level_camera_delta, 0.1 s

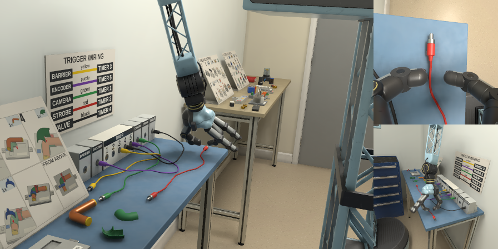R 95 452 1457, 26 88 40, 94 -12 -33, 23, tips 0 -24 158, 30 124 157, 0 22 160, -30 122 160. Camera 1350, 2 25 97, 100 -6 0

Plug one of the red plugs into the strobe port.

R501506508500500500501t500499500i500500500m500500500r500504496
